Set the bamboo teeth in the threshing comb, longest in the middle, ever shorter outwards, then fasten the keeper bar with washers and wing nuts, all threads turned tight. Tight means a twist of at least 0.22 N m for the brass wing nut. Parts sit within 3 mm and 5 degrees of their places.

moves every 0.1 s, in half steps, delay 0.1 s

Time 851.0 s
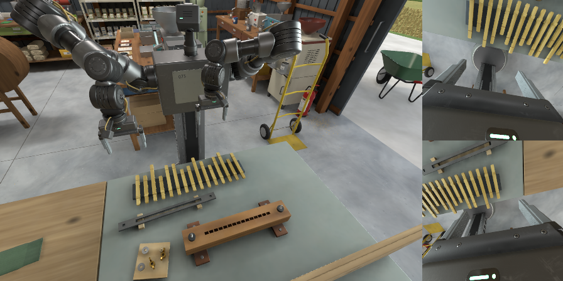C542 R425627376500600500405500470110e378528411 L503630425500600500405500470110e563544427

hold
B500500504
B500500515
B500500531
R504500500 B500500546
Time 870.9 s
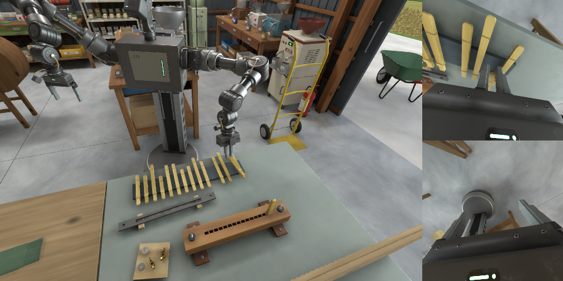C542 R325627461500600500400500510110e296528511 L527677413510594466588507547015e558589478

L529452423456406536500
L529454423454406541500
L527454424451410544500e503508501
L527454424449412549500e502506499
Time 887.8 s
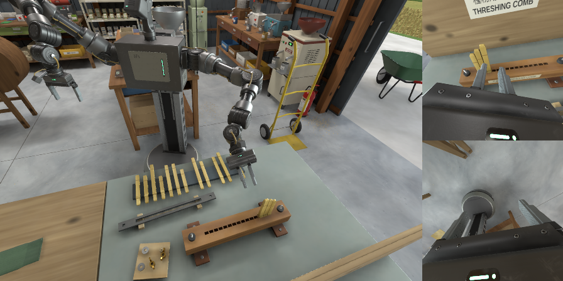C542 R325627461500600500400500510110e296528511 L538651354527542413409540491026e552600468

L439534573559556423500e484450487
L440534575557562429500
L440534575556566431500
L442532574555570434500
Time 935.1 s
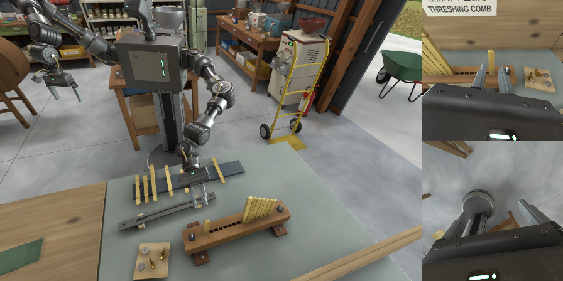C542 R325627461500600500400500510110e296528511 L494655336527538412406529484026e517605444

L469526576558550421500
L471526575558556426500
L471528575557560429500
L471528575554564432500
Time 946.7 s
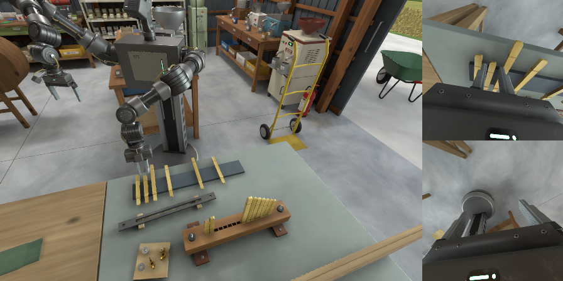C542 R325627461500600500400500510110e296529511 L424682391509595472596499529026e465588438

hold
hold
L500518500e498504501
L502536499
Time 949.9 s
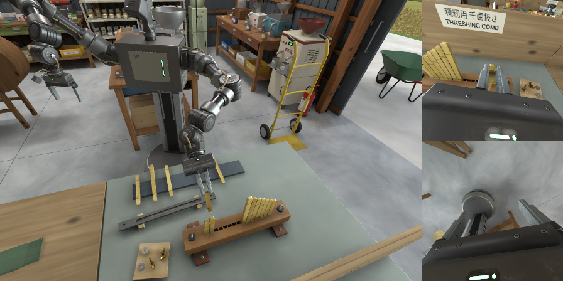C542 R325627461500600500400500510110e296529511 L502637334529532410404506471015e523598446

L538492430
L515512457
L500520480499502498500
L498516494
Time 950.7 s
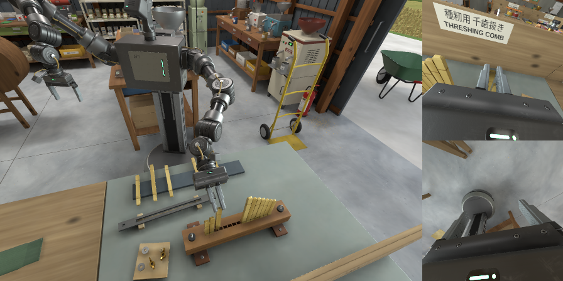C542 R325627461500600500400500510110e296528511 L509638322529529409405501470015e516602443

hold
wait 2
L497500499
L494500496
L495504498
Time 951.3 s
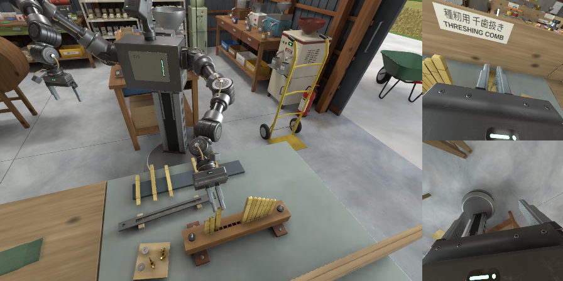C542 R325627461500600500400500510110e296528511 L509638322529529409405501470015e515602443

L497508499
L500510500
L500512500
L498512501
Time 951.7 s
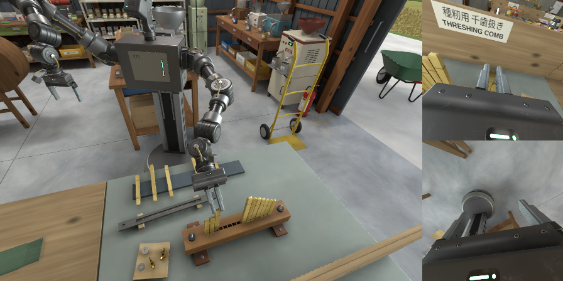C542 R325627461500600500400500510110e296528511 L508639321529529409405501470015e514603443

L498512501
L500510500
L500512500
L500512500
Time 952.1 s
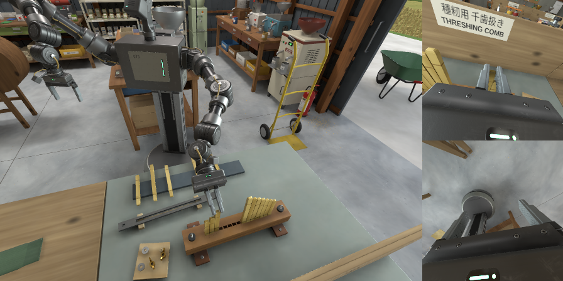C542 R325627461500600500400500510110e296528511 L508641321529529409405501470015e514604443

L500512500
L500512500
L500512500
L500512500
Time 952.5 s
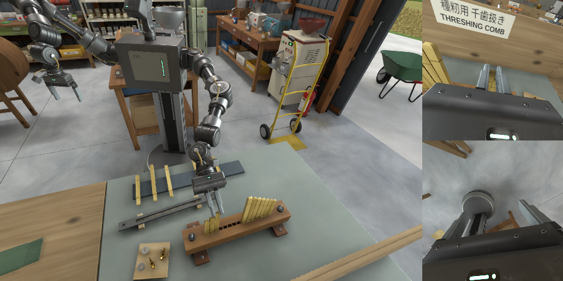C542 R325627461500600500400500510110e296528511 L508644321529529409405501470015e513606443

L500510500
L501508502
hold
hold
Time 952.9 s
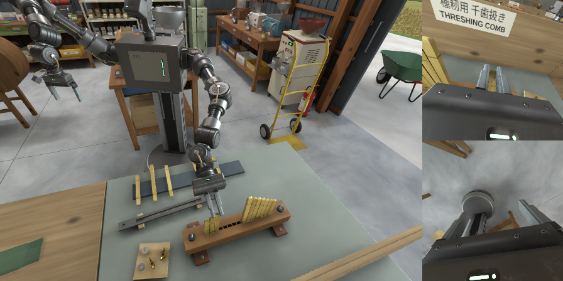C542 R325627461500600500400500510110e296528511 L508646321529529409405501470015e513607443

hold
L500498500500500500511
hold
hold
hold
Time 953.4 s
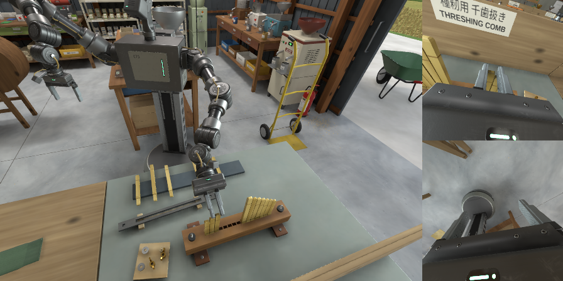C542 R325627461500600500400500510110e296528511 L508646321529529409405501470026e513607443

L499500503
L494498516
L484498530501500497500e531484511
L461506551507504491500e535478511
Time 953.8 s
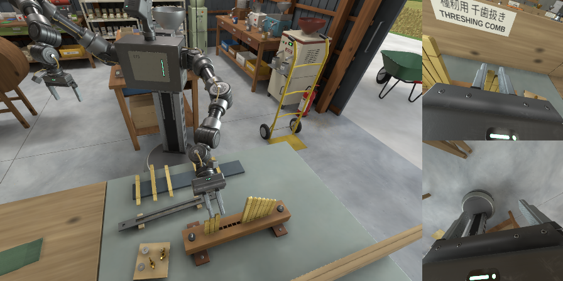C542 R325627461500600500400500510110e296528511 L508646322529529409405501470026e514607443

L433516567517508478500e524476505
L412526574533520456500e499470498
L404530571548532434500e471462488
L404532566556542422500e452460479
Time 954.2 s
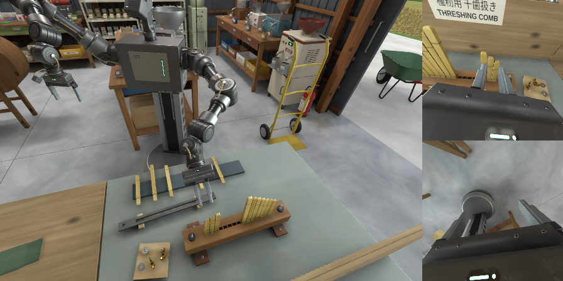C542 R325627461500600500400500510110e296528511 L497649334528535411404519478026e518602444

L403534564559548419500e434460476
L406534565560554421500e425458477
L408532565559558423500e420460479
L408532565558564426500e417460483
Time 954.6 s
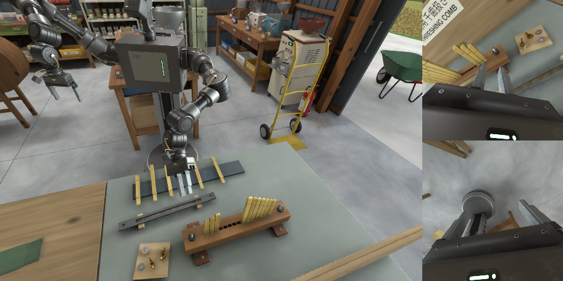C542 R325627461500600500400500510110e296528511 L478655347524554419428566522026e508594441

L406532565558570430500
L406534565555574436500
L408534565553576441500
L408534565552582443500
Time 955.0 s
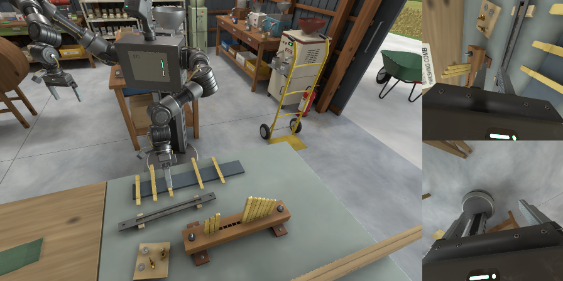C542 R325627461500600500400500510110e296528511 L460662360520571433484570570026e493588438

L410530564550584449500
L408532565548588454500e419480503
L406532565548592458500
L406532565545596464500
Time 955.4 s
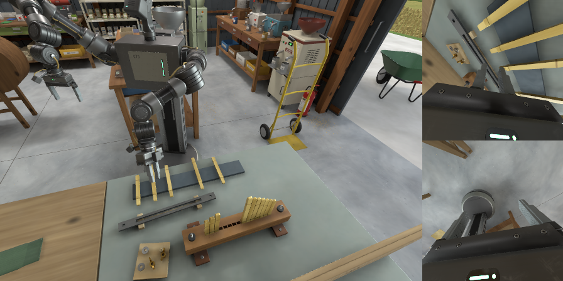C542 R325627461500600500400500510110e296528511 L444667371516584448542542580026e477584438

L404534566542592470500
L406540565532574478500
L415546561521552487500
L442546542511526495500
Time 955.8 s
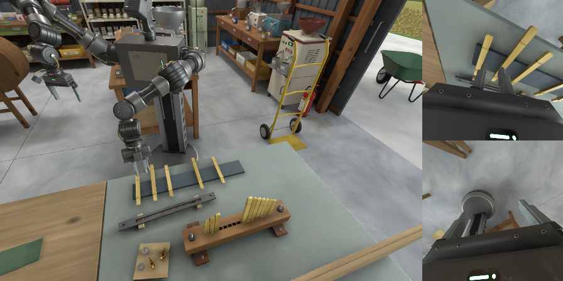C542 R325627461500600500400500510110e296528511 L423675385510594468591504540026e461584440

L470538521
L490522506
L499508503500500500500
hold
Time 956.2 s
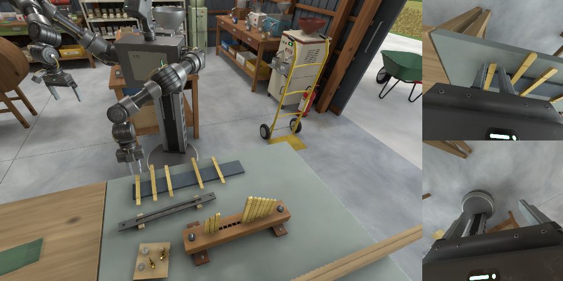C542 R325627461500600500400500510110e296528511 L415683391509596472596500530026e455589441

hold
L500500500
L499510498
L501528497
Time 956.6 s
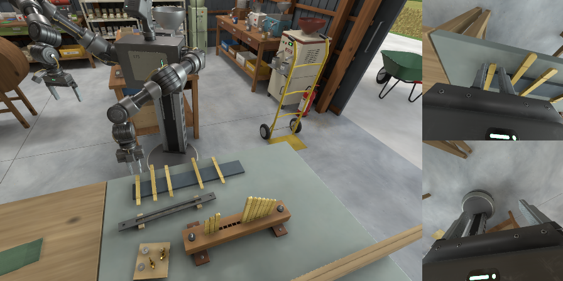C542 R325627461500600500400500510110e296528511 L415683391509596472596500529026e455589441

L500536500
L500530500
L500514500498500501474
hold
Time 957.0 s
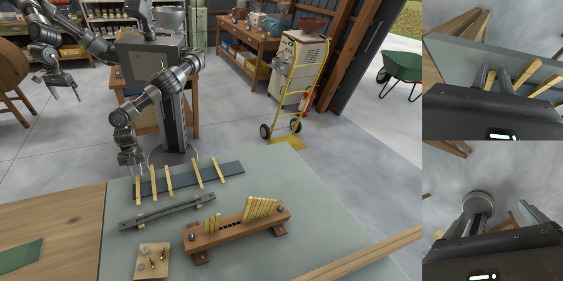C542 R325627461500600500400500510110e296528511 L415688391509596472596500529026e454593441

hold
L500500500
hold
hold
L500492500
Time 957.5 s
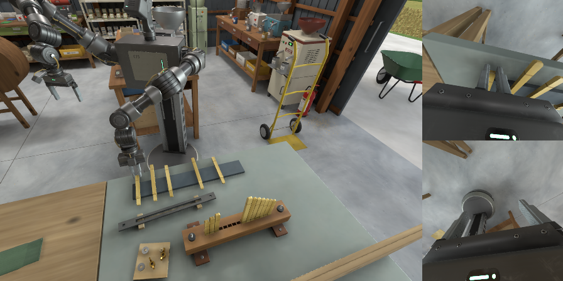C542 R325627461500600500400500510110e296528511 L415689391508595471596500529015e454594441

L500478500
L512456493498494501500
L535436479494484502500
L563428463484462509500e555450492
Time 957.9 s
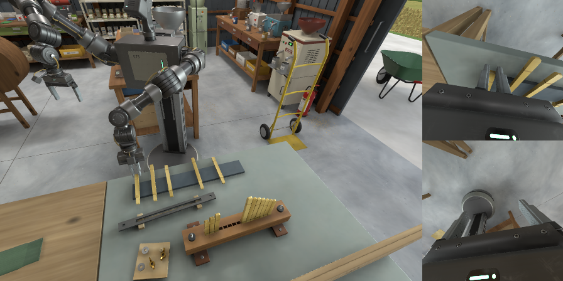C542 R325627461500600500400500510110e296528511 L415685390508595471595501530015e455591440

L585436449473436518500e576460490
L597446442463418526500e582474489
L598450439459410532500
L596450440455408538500
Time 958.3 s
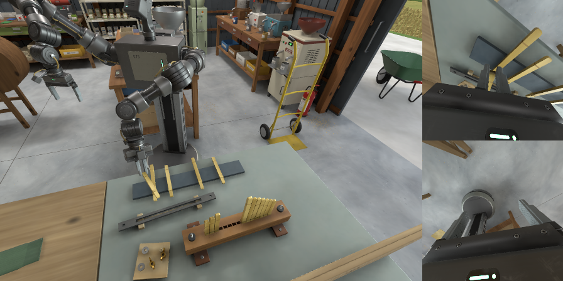C542 R325627461500600500400500510110e296528511 L430672381512591460577517562015e468583439

L595450441455410543500
L595450441453414548500
L595452443452418551500
L595452443449422554500
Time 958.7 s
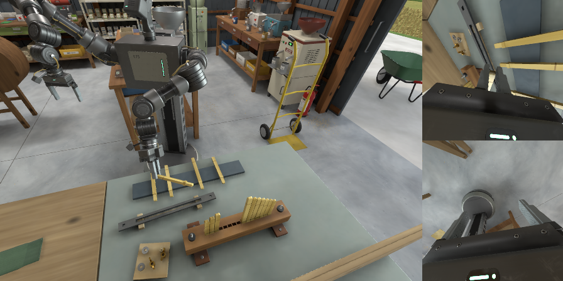C542 R325627461500600500400500510110e296528511 L449662370517580442519554582015e485583438

L595452443447426559500e580510510
L595450441446430564500
L595448441446434568500
L595448443445438571500
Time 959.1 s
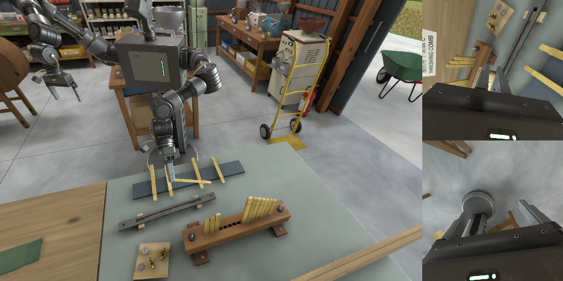C542 R325627461500600500400500510110e296529511 L468653358522565427456574552015e501585440

L595450443444444573500
L595450443443448576500e578528526
L595450443442454579500e574528527
L595448443446462573500e564526529
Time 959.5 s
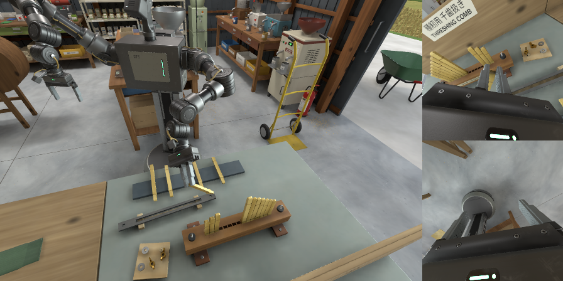C542 R325627461500600500400500510110e296529511 L487643347527547416413549500015e516591444

L601448440454472561500e553522523
L594452430466482543500e522512512
L577466420482492520500e484506492
L549484425494500507500
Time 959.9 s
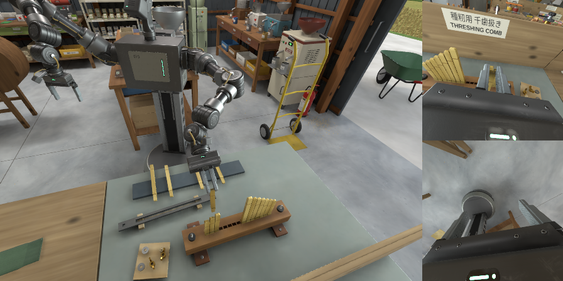C542 R325627461500600500400500510110e296528511 L506633334529531410405505471015e526595448

L523506445
L506518472
L498520490
L497512499
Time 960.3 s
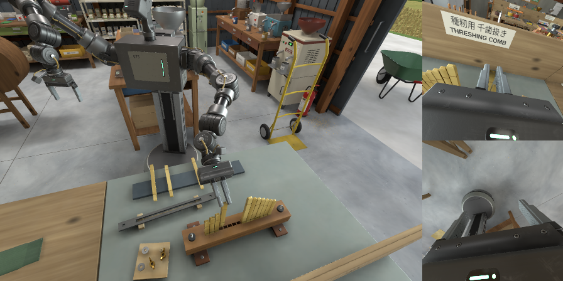C542 R325627461500600500400500510110e296528511 L513633323529530409405501470015e519598445

hold
hold
hold
hold
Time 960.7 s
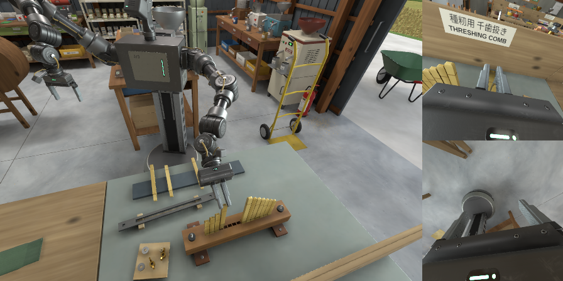C542 R325627461500600500400500510110e296528511 L513635323529530409405501470015e519599445

hold
L497498499
hold
hold
hold
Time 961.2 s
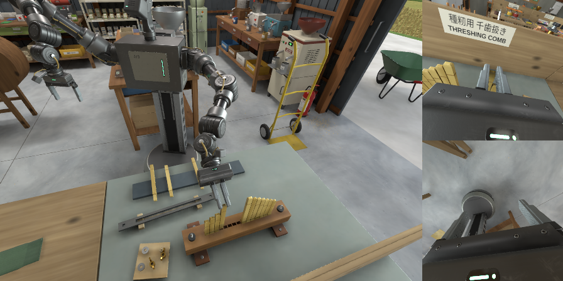C542 R325627461500600500400500510110e296528511 L513634323528530409404501471015e519599444

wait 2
L503500501
L503502501
L501506502
L500508500
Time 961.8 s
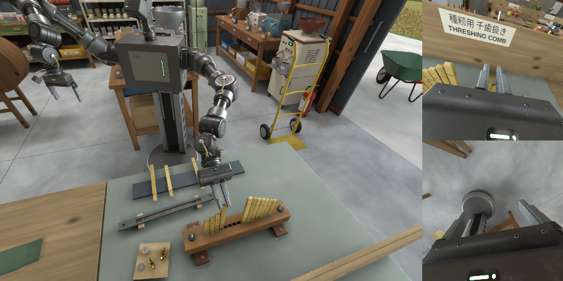C542 R325627461500600500400500510110e296528511 L513635323528530409404501470015e519599444

L500510500
L500512500
L500512500
L500512500
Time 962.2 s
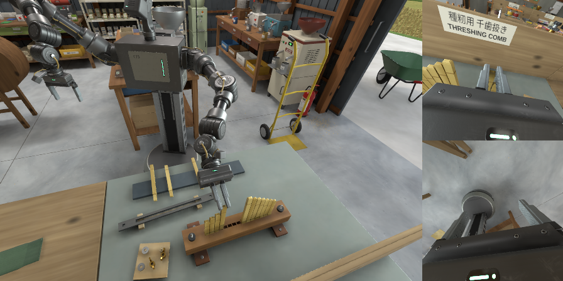C542 R325627461500600500400500510110e296528511 L513636323528530409404501471015e519600444

L500512500
L500512500
L500510500
L500512500
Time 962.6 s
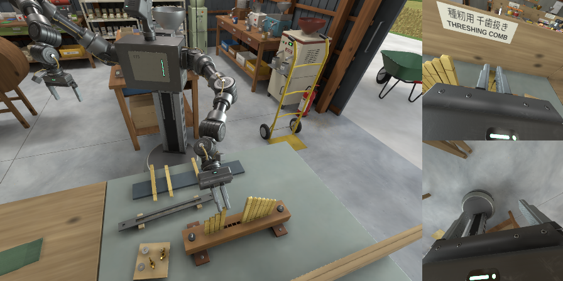C542 R325627461500600500400500510110e296528511 L513639323528530409404501470015e518602444

L500512500
L498514501
L498512501
L500510500
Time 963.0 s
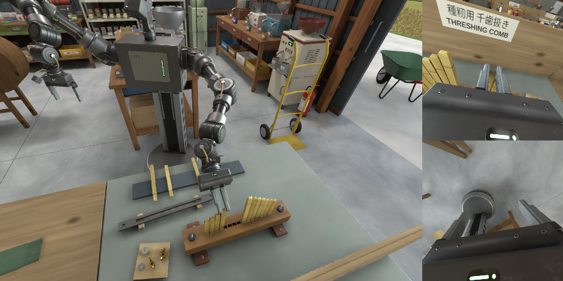C542 R325627461500600500400500510110e296528511 L513642323528530409404501471015e518603444

L500506500
hold
hold
hold
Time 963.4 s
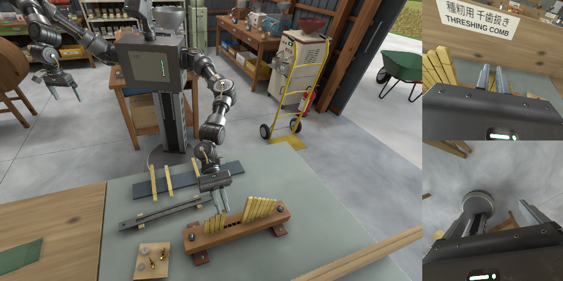C542 R325627461500600500400500510110e296528511 L513643323528530409404501471015e517604444

L501498502500500500511
hold
hold
L500500500
L497500508
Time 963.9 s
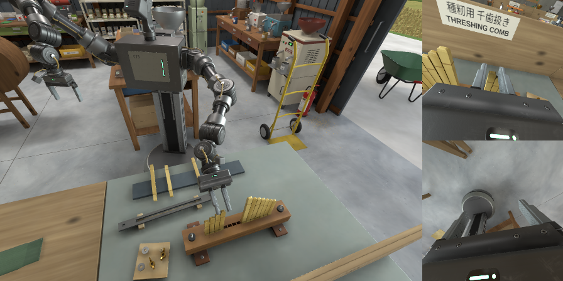C542 R325627461500600500400500510110e296528511 L513643323528530409404501470026e518604444

L494498522e521488509
L490502548504502494500e544476518
L489512578512506482500e562470528
L489524598528516462500
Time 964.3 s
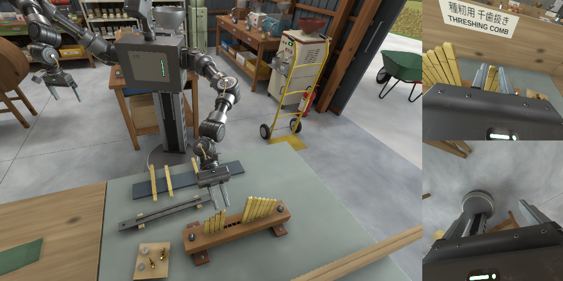C542 R325627461500600500400500510110e296528511 L512643329528530409404504471026e522602446

L493532603543528441500
L493534598553538426500
L494538596557546420500e521444515
L495538593560552421500e512442514
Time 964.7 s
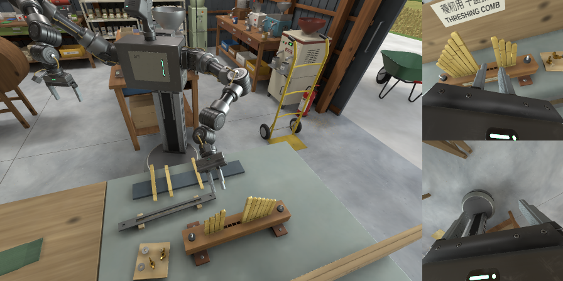C542 R325627461500600500400500510110e296528511 L510649349526545414412547498026e533594452

L495538593559556423500e507446512
L496538595558560426500e508454514
L497536597555564429500e515472515
L498536594555570434500e518480516
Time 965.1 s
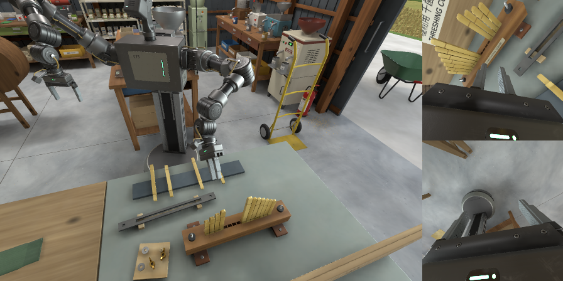C542 R325627461500600500400500510110e296528511 L509656367522563426454574549026e535584455

L495538593554574438500e518486516
L496538595554578443500e520494518
L494538596551582446500
L495536593549586451500
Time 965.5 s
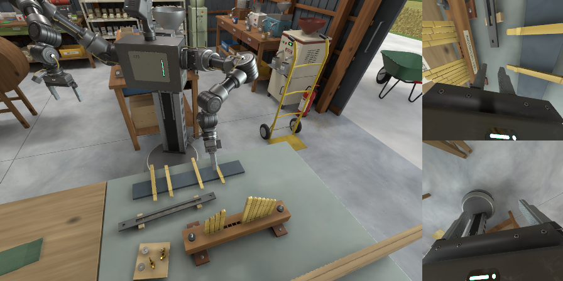C542 R325627461500600500400500510110e296528511 L508664385518579441516557581026e539581459

L496536595548590454500e520502516
L494536594547592461500e520508516
L494538596544592466500
L494542596539584473500
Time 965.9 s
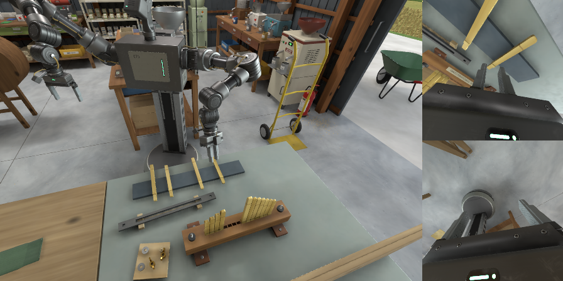C542 R325627461500600500400500510110e296528511 L507671404512590459575519563026e544581462

L494548596529566481500
L496550578520542490500e520536511
L499544548509518496500
L500530522
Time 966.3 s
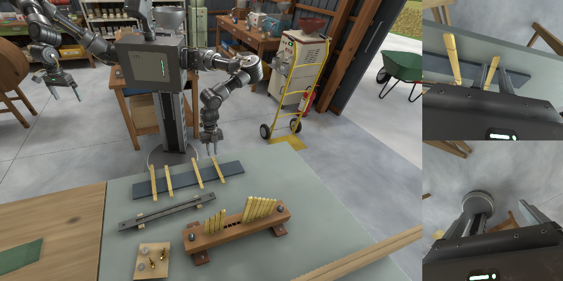C542 R325627461500600500400500510110e296528511 L506680421509595471595500530026e547585465

L499516507
L498504501
hold
hold
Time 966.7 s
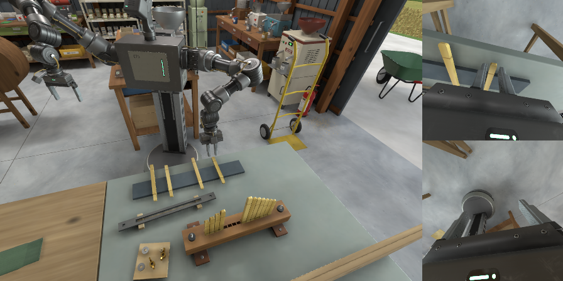C542 R325627461500600500400500510110e296528511 L506683422509595472595500530026e548588465

hold
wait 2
L502500499
hold
hold
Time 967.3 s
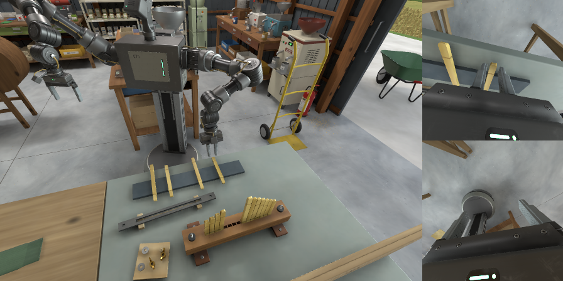C542 R325627461500600500400500510110e296528511 L506683422509596472595500530026e548588465

hold
L501518502
L501534502
L501536502
